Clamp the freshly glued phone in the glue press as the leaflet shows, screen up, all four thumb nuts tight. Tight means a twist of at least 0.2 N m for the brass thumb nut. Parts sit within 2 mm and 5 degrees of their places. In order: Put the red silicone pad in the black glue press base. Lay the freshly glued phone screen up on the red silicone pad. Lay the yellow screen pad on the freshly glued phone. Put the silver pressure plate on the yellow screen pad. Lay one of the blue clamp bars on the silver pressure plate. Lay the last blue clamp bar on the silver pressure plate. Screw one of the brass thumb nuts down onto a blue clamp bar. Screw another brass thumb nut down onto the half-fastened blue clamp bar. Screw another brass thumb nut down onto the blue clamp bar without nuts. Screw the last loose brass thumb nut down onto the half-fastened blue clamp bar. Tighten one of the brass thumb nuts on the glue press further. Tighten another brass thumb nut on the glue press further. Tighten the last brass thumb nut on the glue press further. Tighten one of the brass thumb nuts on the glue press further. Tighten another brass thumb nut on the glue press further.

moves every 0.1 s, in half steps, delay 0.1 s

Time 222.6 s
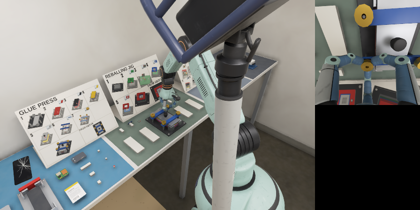C536 R515693507500600500400500492021t500481631i516508631m485510632e538574446

R500498500500620500500
R502498501500618500500
R502498501500618500500
R500498500500620500500
R500498500500620500500
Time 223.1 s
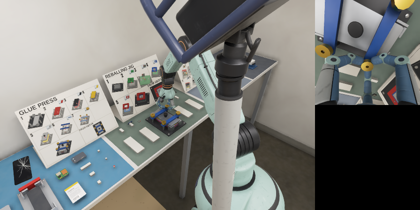C536 R515693507500600500450500586021t500482632i516509632m485510632e538574446

R501498498500620500500
R501498498500618500500
R501498498500618500500m508492495
R501498498501618498500
R501498498501620498500
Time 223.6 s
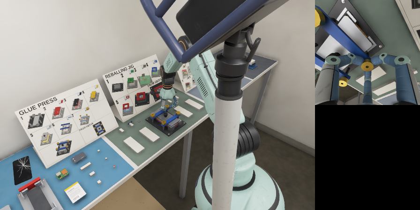C536 R515693507500600500556500583021t500482632i516509632m485510632e538574446

R500498497500618500500
R500498497502620501500
R498498499500620500500
R498498499500618500500
R498498499501618498500t500503498i495498497m504496497
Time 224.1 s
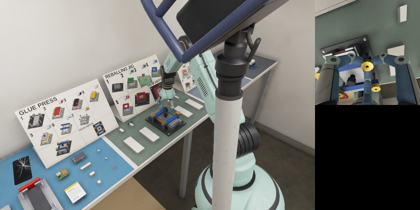C536 R515693507500600500599500485021t500482632i516509632m485509633e538574446

R498498499501620498500t500499500i499500500m501500500
R498498499500590500500t500498500i502501500m498501500
R500498500500544500500t500497500i502502500m497501500
R500500500
hold
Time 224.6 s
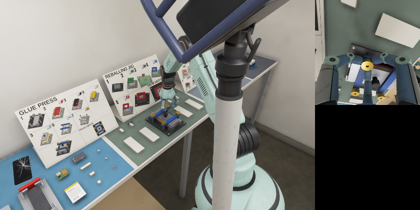C536 R516693507500600500553500415025t500479632i518510633m483511633e538574446

R500500500500500500500m499501500
R500500500500474500500
R500500500500426500500
R500500500500392500500m499500500
R500500500500382500500t500500501
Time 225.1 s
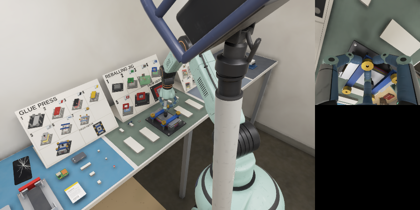C536 R515693507500600500579500439028t500478632i519511632m481512633e538574446

R500500500500380500500
R500500500500382500500i501501500
R500500500499380502500
R499500502499380502500
R499500502500380500500
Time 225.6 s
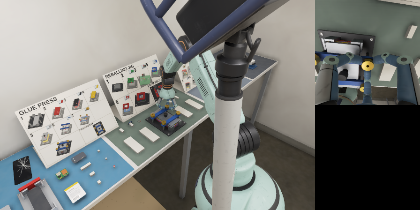C536 R515693507500600500589500545029t500478633i520511633m480511633e538574446

R500500500500380500500
R500500500500382500500
R500500500500382500500
R500500500500382500500
R500500500497382500500
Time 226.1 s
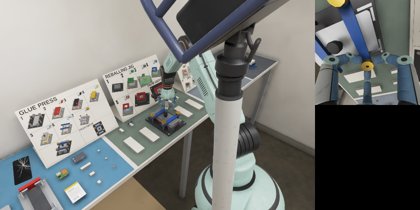C536 R515693507500600500498500600029t500478633i520511633m480511633e538574446

R500500500498380499500
R500500500500382500500
R500500500500382500500
R500500500500382500500
R500500500500380500500
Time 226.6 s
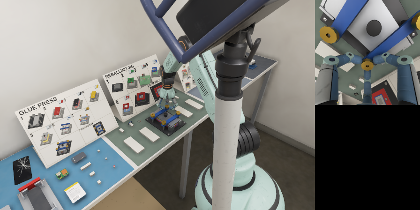C536 R515693507500600500409500542029t500478633i520511633m480511633e538574446

R500500500500380500500
R500500500500382500500
R500500500498382499500
R500500500498382499500
R498500499500382500500
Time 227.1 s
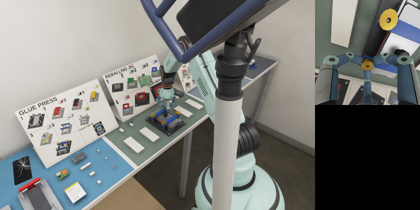C536 R515693507500600500423500436029t500478633i520511633m480511633e538574446

R501500498500382500500
R501500498500382500500
Rt500505500i496497500m505497500
R500500500500530500500
R500500500500596500500t500505500i496498500m505497500
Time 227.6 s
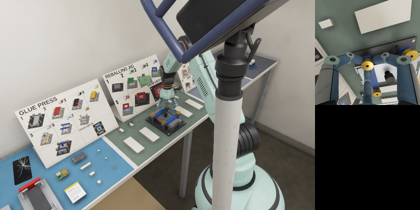C536 R515693507500600500494500400025t500480633i518510633m482510633e537574446

R500502500500616500500t500500499i499500499m501499499
R500502500500620500500t500502497i495498497m504497496
R500502500500620500500t500505496i491496495m508494494
R500500500500620500500t500508495i490495493m510493493
R500500500500620500500t500507496i491495494m509493494
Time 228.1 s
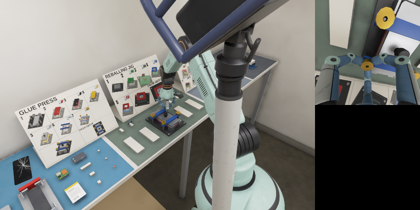C536 R515693507500600500409500459021t500481632i516509632m485510632e538574446

R500500500500620500500
R500498500500618500500i492495495
R500498500500618500500
R501498498500620500500
R501498498500620500500
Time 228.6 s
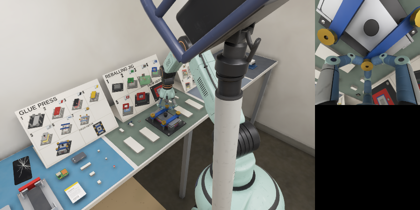C536 R515694507500600500424500565020t500481632i516509632m485510632e538574446

R501498498500620500500
R501498498500620500500
R498498499500618500500
R498498499500620500500
R498498499501620498500m508492494
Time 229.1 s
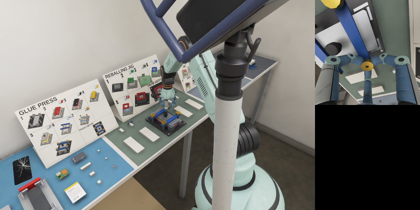C536 R515694507500600500525500597021t500481632i516509632m485510632e538574446

R498498499501620498500
R498498499500620500500
R498498499502620501500
R498498499501618498500
R498498499501618498500
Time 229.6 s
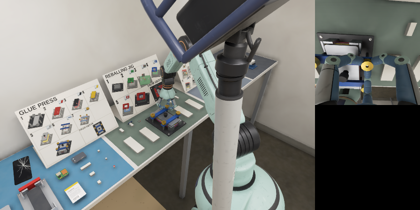C536 R516694507500600500598500519021t500481632i516509632m485509632e538574446

R497498500500620500500
R497498500502618501500t500503498i496497497m504496497
R497498500501618498500t500499500i499500500m501500500
R497498500501592498500t500498500i502501500m498501500
R499498502500546500500t500497500i502502500m497501500
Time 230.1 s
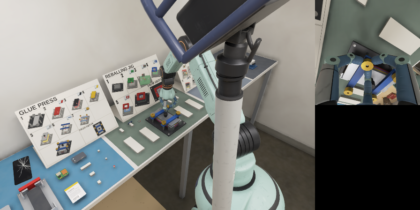C536 R515693507500600500561500421023t500480632i517509632m485511633e538574446

hold
Rt500499500
hold
R500496500500486500500t500497500i503501500m497501500
R500490500500464500500i503502500
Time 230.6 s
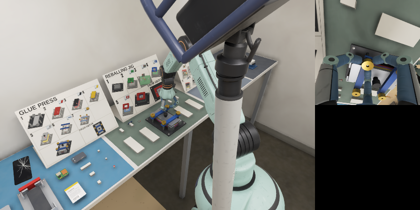C536 R515693507500600500553500415027t500478632i519511632m482511633e538574446

R498480499500438500500m497501500
R498474499500416500500
R493474493500402500500
R484482484500396500500
R473488476500396500500
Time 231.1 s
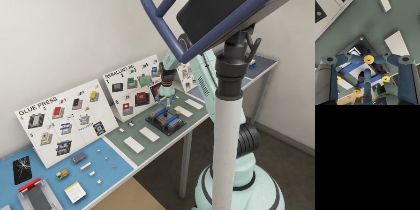C536 R514688506500600500596500471034t500475632i521513632m479512633e538571444

R466496469500394500500
R464500465500396500500
R464500465499394502500
R462500464497394500500
R461500465498396499500
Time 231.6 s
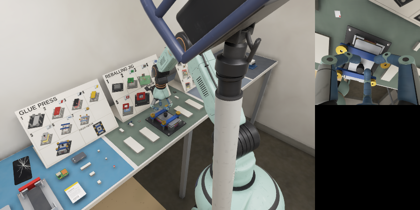C536 R505687497500600500576500565034t500475632i521513632m479512633e534568438

R462500464500394500500
R462500464499394502500
R466502469499394502500
R474510477498396499500
R484520484498396499500
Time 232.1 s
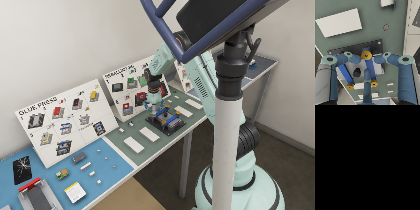C536 R495687487500600500487500599034t500475632i522513632m479512633e530566434

R493526493499402502500
R497524498499416502500
R500520500500436500500
R500512500500460500500
R500506500
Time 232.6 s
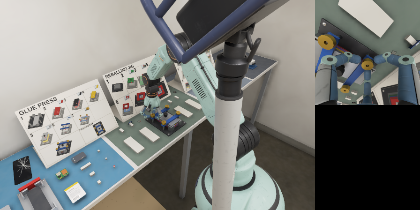C536 R494693486500600500422500563034t500475632i522513632m479512633e527569435

hold
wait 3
Rt500506500i496498500m504498500
R499498502500506500500
R499498502500544500500i496498500m504498500
R502500501500584500500t500501500i496497500m504498500
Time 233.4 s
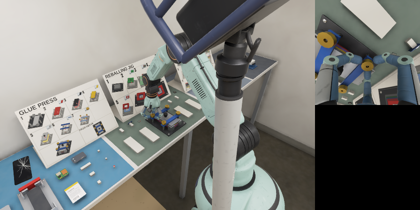C536 R494693486500600500421500561027t500479632i519511632m481511632e527569436

R500500500500602500500t500498500i496497500m504497500
R500500500501602498500t500499500i501500500m500499500
R500500500501604498500t500502498i497499498m503497497
R500500500502604501500t500506497i494497496m507495495
R500500500502606501500t500507496i490495494m510494493
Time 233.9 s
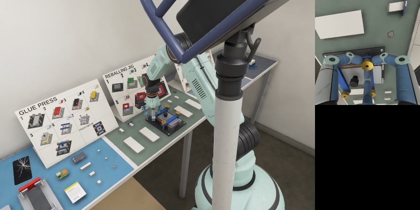C536 R494693486500600500498500600024t500479632i517509632m484510633e527569436

R501500498500606500500
R500500497500604500500m508494494
R498500499500604500500
R498498499500604500500m507493495
R498498499500604500500t500505498
